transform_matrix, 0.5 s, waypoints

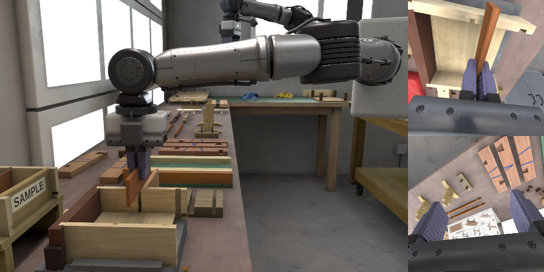R 561 -157 391, 0 0 -100, 0 100 0, 94. L 422 743 145, 0 -1 -100, -94 -34 0, 5. Base. Camera 84 1242 330, 38 -90 -20, -92 -39 0
right matrix: -1.000 0.000 0.001 0.561 0.000 1.000 0.000 -0.157 -0.001 0.000 -1.000 0.391; gripper: 0.094
left matrix: 0.341 -0.940 0.001 0.422 -0.940 -0.341 -0.008 0.743 0.007 0.001 -1.000 0.145; gripper: 0.005
base: 0.000 0.000 0.000

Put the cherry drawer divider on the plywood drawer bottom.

right matrix: -1.000 0.000 0.000 0.561 0.000 1.000 0.000 -0.158 0.000 0.000 -1.000 0.391
left matrix: 0.340 -0.940 0.000 0.428 -0.940 -0.340 0.001 0.770 -0.001 0.000 -1.000 0.132; gripper: 0.000
